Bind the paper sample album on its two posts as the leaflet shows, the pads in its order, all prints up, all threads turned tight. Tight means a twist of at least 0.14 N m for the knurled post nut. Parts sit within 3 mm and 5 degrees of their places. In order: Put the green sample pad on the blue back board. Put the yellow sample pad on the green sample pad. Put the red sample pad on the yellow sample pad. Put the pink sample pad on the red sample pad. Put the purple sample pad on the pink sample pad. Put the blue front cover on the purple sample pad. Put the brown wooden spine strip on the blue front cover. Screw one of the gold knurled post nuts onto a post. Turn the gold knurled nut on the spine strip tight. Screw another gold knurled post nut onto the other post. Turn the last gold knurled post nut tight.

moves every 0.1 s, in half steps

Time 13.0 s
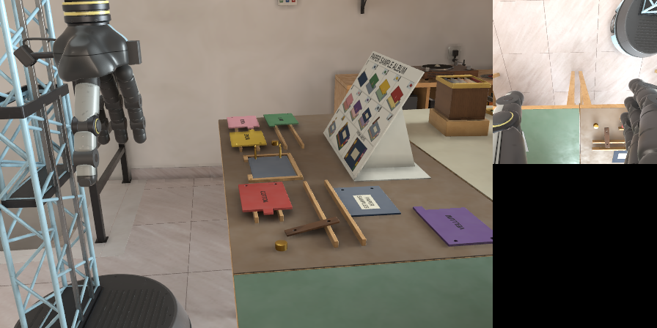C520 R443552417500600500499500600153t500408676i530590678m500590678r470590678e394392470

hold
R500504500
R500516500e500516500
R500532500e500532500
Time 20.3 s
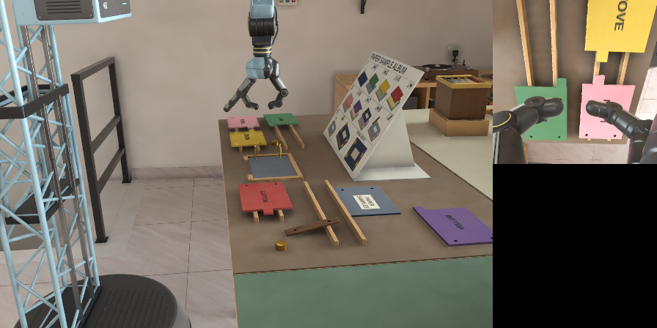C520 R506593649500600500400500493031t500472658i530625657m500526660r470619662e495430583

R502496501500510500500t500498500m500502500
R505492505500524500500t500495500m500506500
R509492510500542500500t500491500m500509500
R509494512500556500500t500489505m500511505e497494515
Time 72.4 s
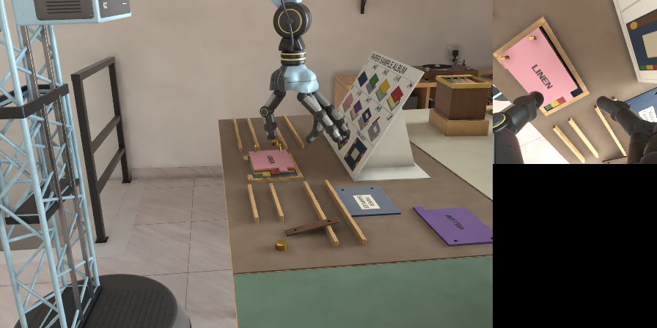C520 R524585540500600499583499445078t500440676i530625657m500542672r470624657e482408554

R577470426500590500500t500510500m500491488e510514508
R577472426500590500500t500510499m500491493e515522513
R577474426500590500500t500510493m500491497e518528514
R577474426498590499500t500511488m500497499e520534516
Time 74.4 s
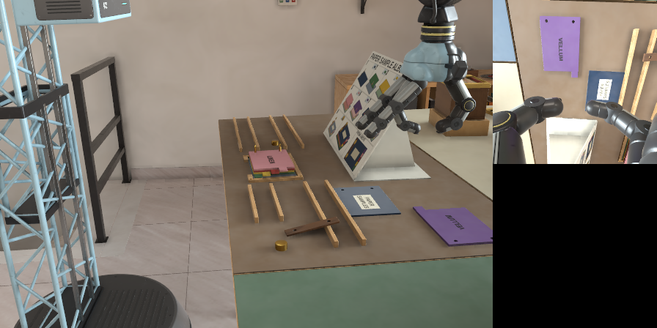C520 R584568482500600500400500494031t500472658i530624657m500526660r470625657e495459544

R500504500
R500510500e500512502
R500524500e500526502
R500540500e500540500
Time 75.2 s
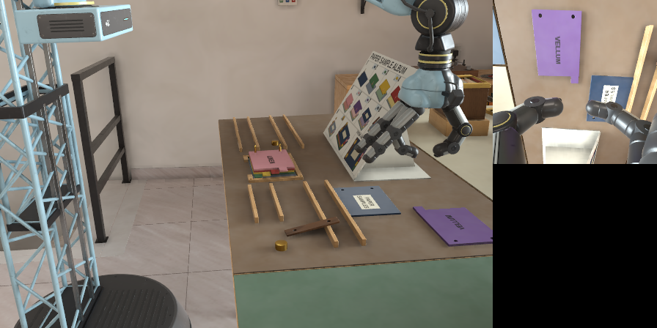C520 R584582482500600500400500494031t500472658i530624657m500526660r470625657e495472544

R500538500e500538500
R500534500e500536500
R500536500e500538502
R500540500e500540500
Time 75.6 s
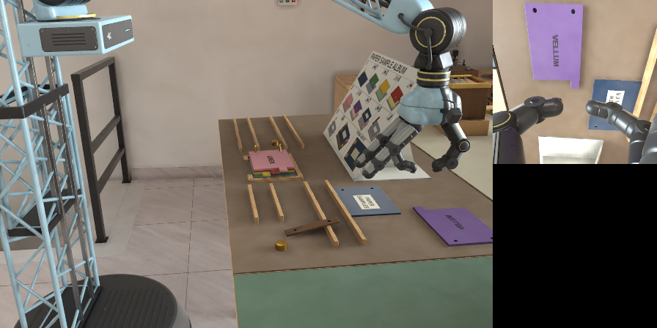C520 R584590482500600500400500494031t500472658i530624657m500526660r470625657e495481544

R500538500e498536500
R500536500e500536500
R500534500e498534500
R500532500e500536500
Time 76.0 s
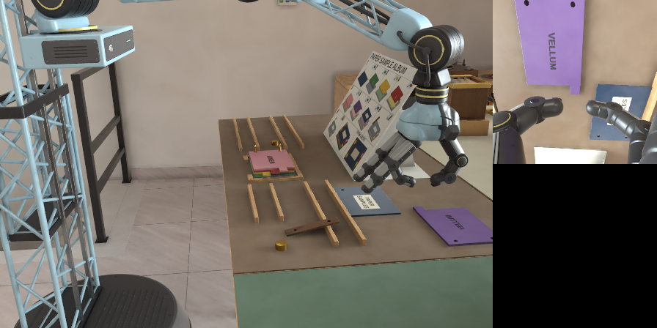C520 R584598482500600500400500494031t500472658i530624657m500526660r470625657e495488544

R500524500e499528504
Re501516506
hold
hold
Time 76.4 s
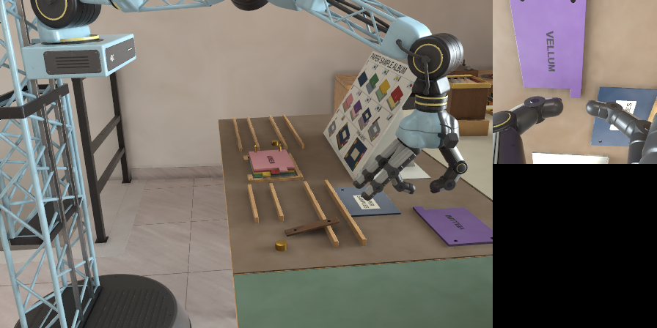C520 R584600482500600500400500494031t500472658i530624657m500526660r470625657e495492545

R498504499
hold
R498504500
R499516502
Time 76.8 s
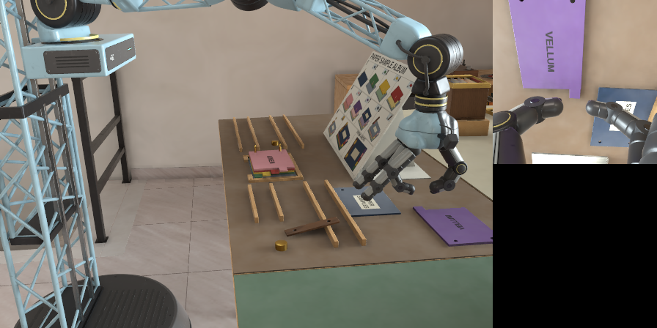C520 R584601482500600500400500494031t500472658i530624657m500526660r470625657e495492544

R497532505500498500500
R495542505500496498500
R497538503
R499530502
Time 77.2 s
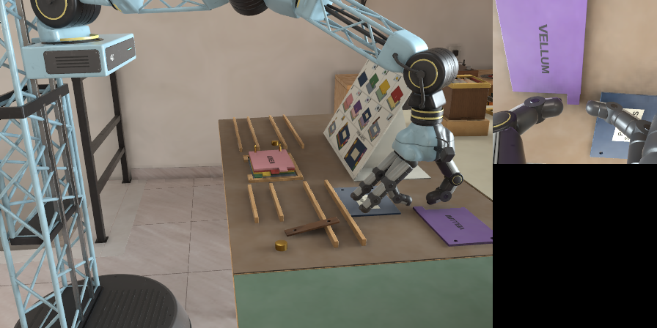C520 R583608482501600500400501492031t500472658i530624657m500526660r470625657e495495545

R500524500
R500514500
hold
R500502500r500499501
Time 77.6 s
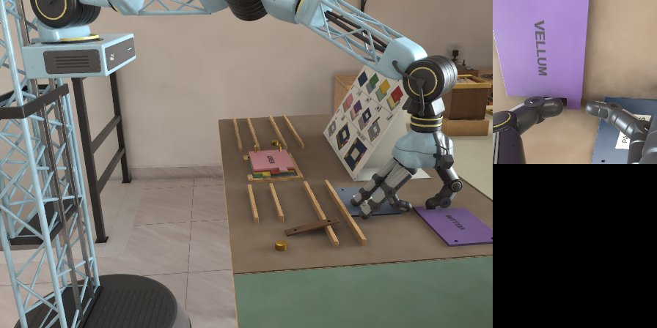C520 R583611483501600500400501492031t500472658i530624657m500526660r470625656e495498544

hold
Rt500502500m500499500r500499500
R500500498t500505500m500495500
hold
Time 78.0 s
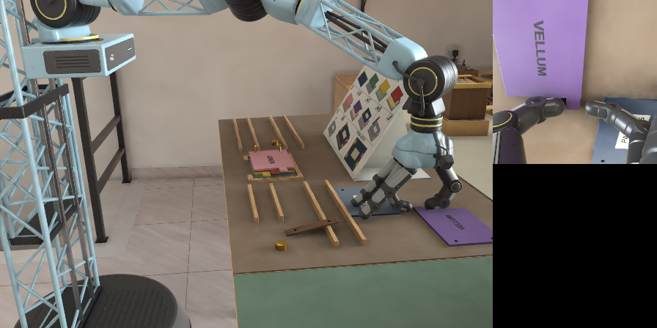C520 R583611482500600500400500492026t500474658i530624657m500523660r470623658e495498544

Rt500504500m500495500
Rt500503500m500495500
Rt500503500m500496500
Rt500503500m500496500
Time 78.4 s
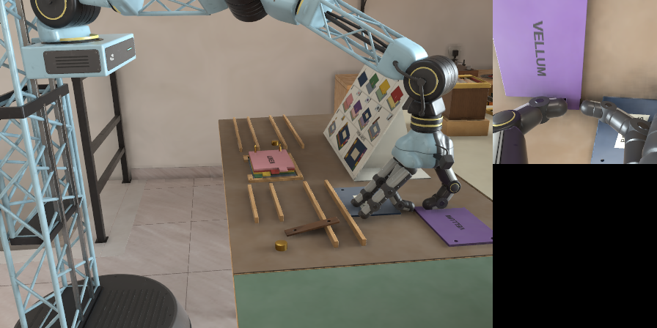C520 R583611482500600500400500492017t500478658i530624657m500518660r470623659e495498544

Rt500504500m500495501
Rt500498500
Rt500500499m500499500
Rt500503498i500498501m500496497r500501499
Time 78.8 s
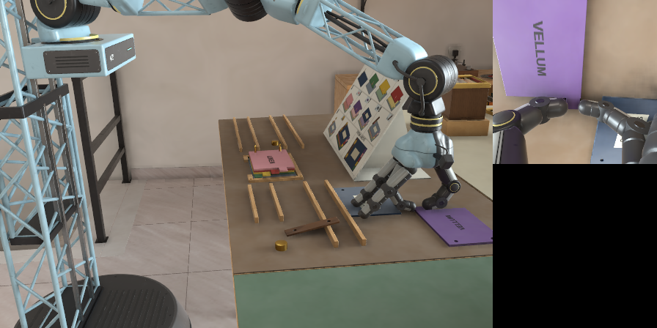C520 R583611482500600500400500492014t500478658i530624657m500515660r470622659e495498544

R502502500t500505498i500497502m500495497r500500501
R502500500i500495504r500499501
R502498500i500496504
R502496500r500497503
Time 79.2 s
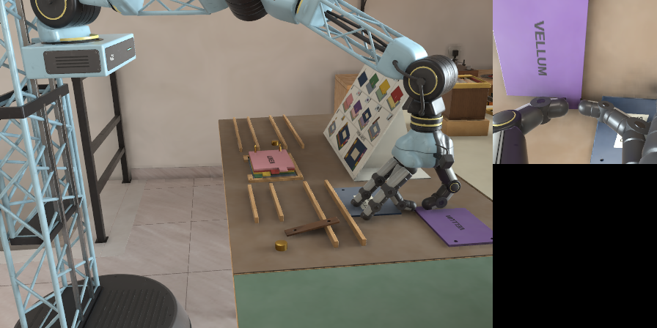C520 R583611482500600500400500492013t500479658i530620661m500515660r470623658e495498544

R502492500i500497502
R500488500i500499500m500494497
R500482500t500505498i500499500m500493497r500498502
R500476500i500498502m500492497
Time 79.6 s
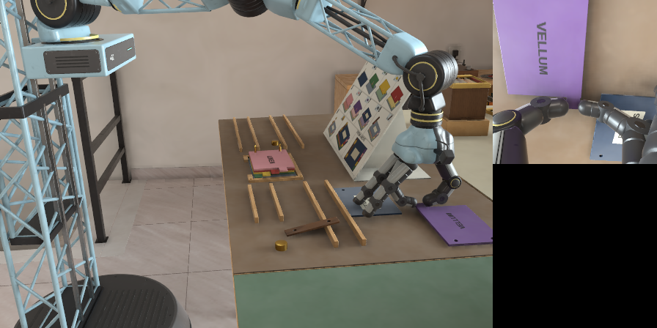C520 R583608482501600500400501492012t500479658i530617663m500515660r470619662e495496544

R500472500t500506497i500497503m500491496r500499500
R500472500
R500482500t500508496m500490495r500498502
Rm500489494r500494504
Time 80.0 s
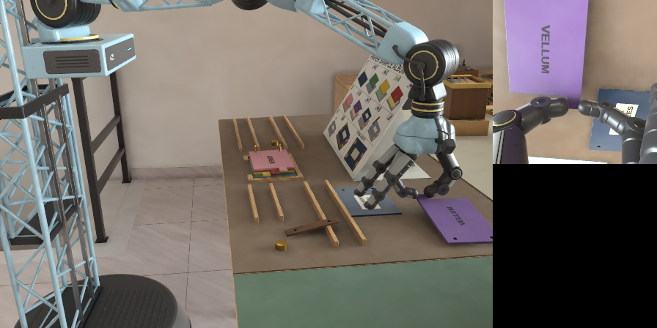C520 R583604482501600500400501492012t500479658i530615665m500515660r470618663e495492545

hold
Rt500509495m500487493r500496503
R498502500t500510495i500499500r500497502
R498514500
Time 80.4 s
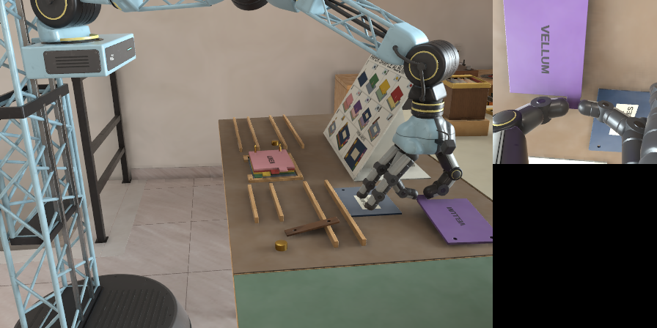C520 R583604482501600500400501492012t500480659i530613666m500515660r470611667e495492545

R500528500t500511494i500498501m500485492r500496502
R500534500i500495503m500484491r500497502
R500532500
R500518500t500511494i500495503m500482490r500498502
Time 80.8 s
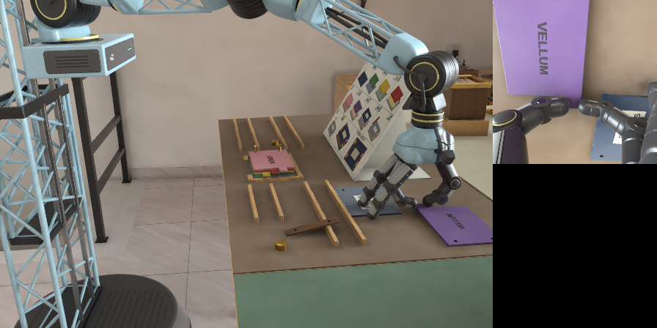C520 R583609482500600500400500492012t500480659i530609668m500515661r470611667e495497544

Rt500512493i500496502m500482489r500496503
hold
R500510500t500513492i500497502m500480488r500495503
Rt500510494m500484491r500497502
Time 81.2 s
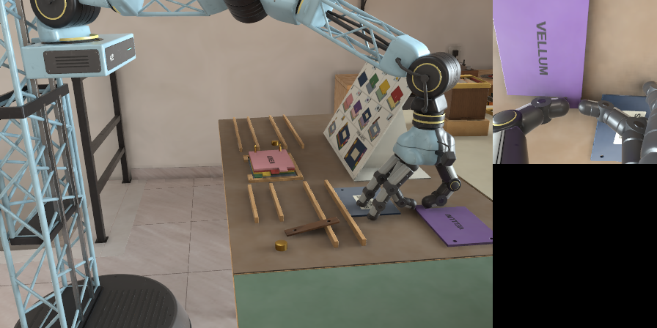C520 R583610482498600500400498492012t500480658i530606670m500515661r470611668e495499543

Rt500503498i500500501m500494497r500499500
Rt500499500i500501499m500501500r500501500
hold
Rt500499500i500501499
Rt500498500i500499500m500502500r500498501
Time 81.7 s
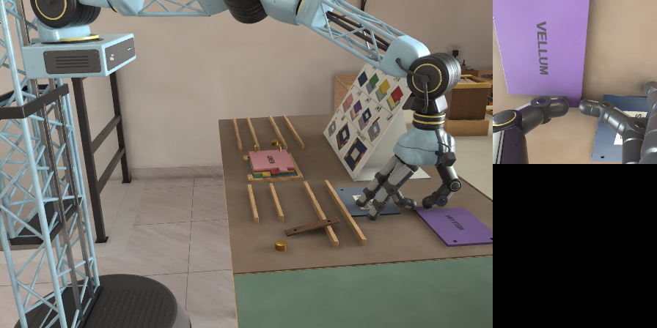C520 R583610482498600500400498492013t500479658i530608669m500516661r470613667e495499543

Rt500496500m500504500r500496503
Rt500493500i500504498m500508500r500498501
Rt500493500i500511493m500509500r500503498
Rt500496499i500513491m500506499r500506495
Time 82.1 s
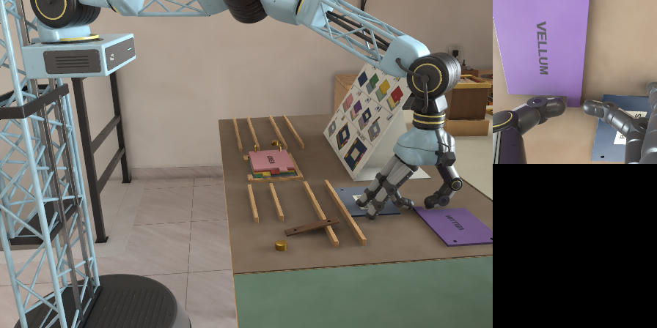C520 R583610482498600500400498492026t500474658i530612667m500523661r470612667e495499543

Ri500511491r500513489
Ri500507494r500513488
Ri500504497r500512489
Rt500500501i500503498r500509491
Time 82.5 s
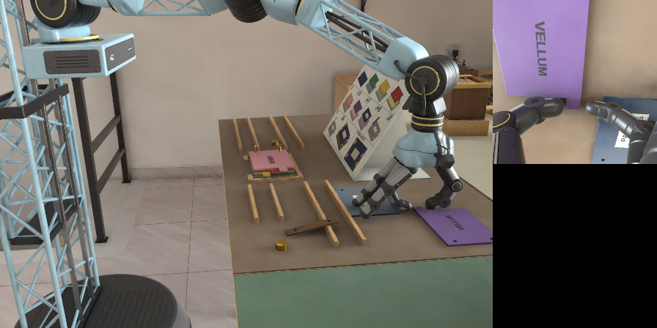C520 R583611482500600500400500492030t500472657i530623658m500525660r470622659e495498543

Rr500509490
Rr500505495
Rr500503497
Rr500502499
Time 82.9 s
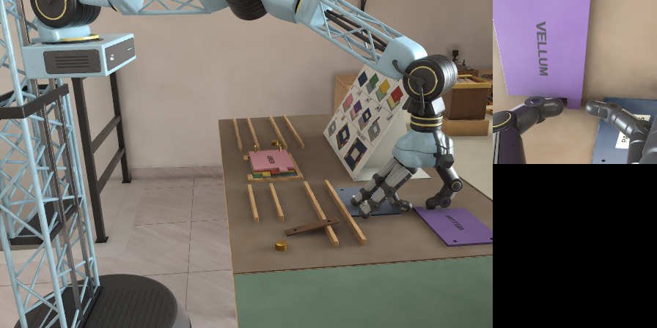C520 R583611482501600500400501492030t500472658i530625657m500525660r470625657e495497544

Rr500501499
Rr500499500
Rr500499501
R500498500
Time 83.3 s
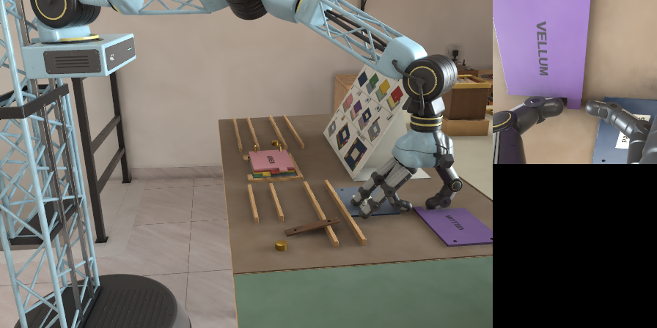C520 R583611482501600500400501492030t500472658i530625657m500525660r470625657e495497544

R500488500
R500476500
R500466500
R500464500
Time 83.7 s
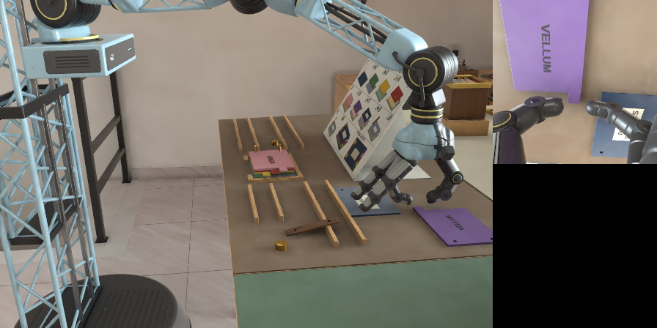C520 R583606482501600500400501492030t500472658i530625657m500525660r470625657e495494545

R500466500
R498474500
R500486500
R500494500
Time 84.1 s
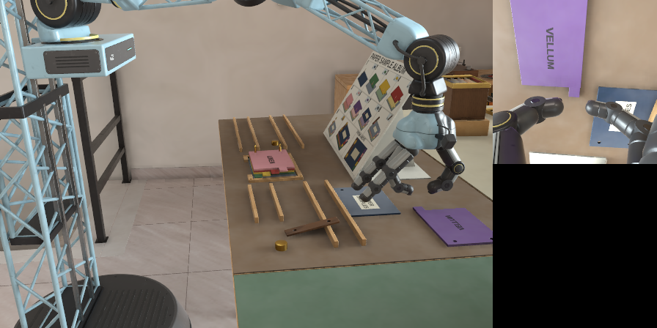C520 R583601482501600500400501492030t500472658i530625657m500525660r470625657e495490545

hold
hold
R500514500
R500532500500502500500
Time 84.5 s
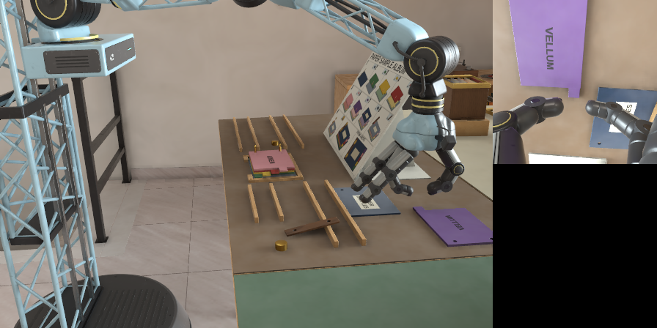C520 R583603482501600500400501492030t500472658i530625657m500525660r470625657e495490545

R500540500
R500534500
R500528500
R500522500
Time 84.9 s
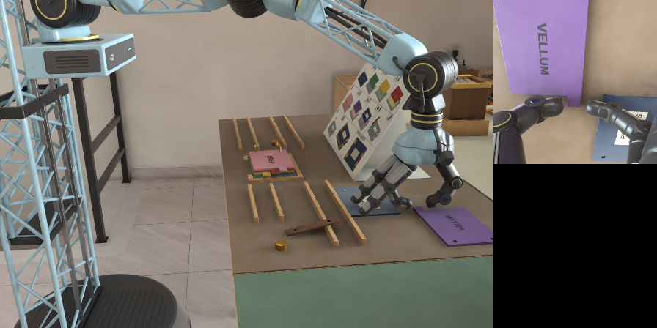C520 R583610482501600500400501493030t500472658i530625657m500525660r470625657e495496544

R500514500
hold
hold
hold
R500498500t500502500m500498500
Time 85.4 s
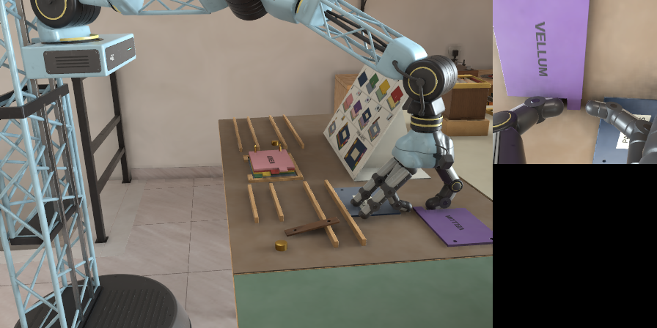C520 R583611482501600500400501493030t500472658i530625657m500525660r470625657e495497544

R498494500t500505500m500495500
hold
Rt500504500m500495500
Rt500503500m500495500
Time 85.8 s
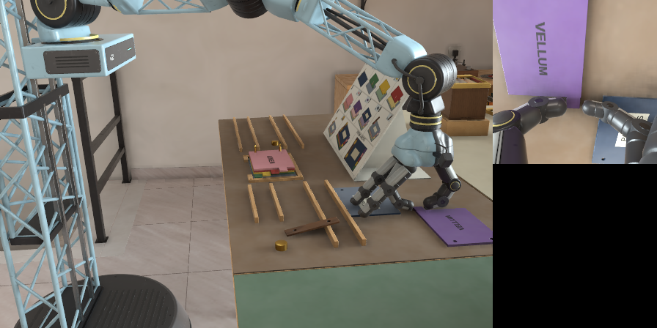C520 R583610482501600500400501493020t500477658i530625657m500520660r470625657e495496544

Rt500503500m500495500
Rt500503500m500495500
Rt500504500m500495500
Rt500504499m500495500
Rt500500499m500499499
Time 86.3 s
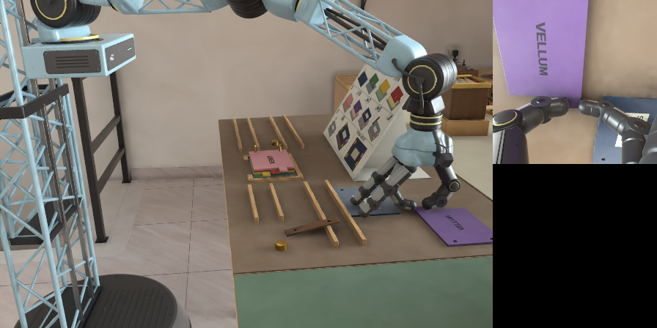C520 R583610482501600500400501493012t500480659i530625657m500515661r470625657e495496544

R500500500t500506496i500496503m500489494r500497503
Rt500512492i500493506m500480487r500494506
R500496500t500517489i500493506m500473481r500493506
R500494500i500492506r500492506
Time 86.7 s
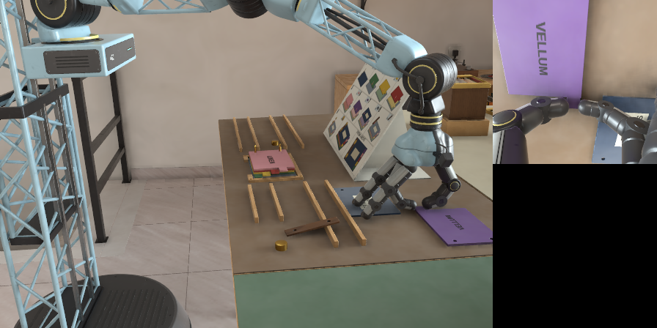C520 R583610482501600500400501493012t500479659i530618662m500515660r470620661e495496544

R500492500t500519489i500492506m500472481r500492506
R500488500i500492506r500492506
R500482500i500492505r500492505
R500476500t500519488i500492505r500492505
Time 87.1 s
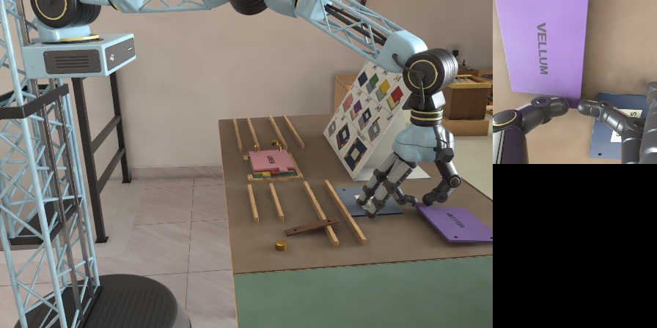C520 R583607482501600500400501493012t500479660i530608669m500514660r470610668e495494544

R500472500t500519487i500492505r500492505
R500472500i500492505m500474482r500492505
Rm500475484r500492505
R500494500
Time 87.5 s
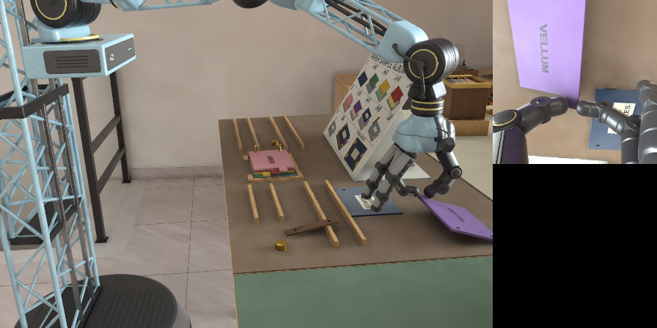C520 R583603482501600500400501493011t500478661i530600675m500512658r470601674e495491545

Rt500521484m500476486r500496502
R500498500
R500500500
R500512500
R500528500m500477487r500499500
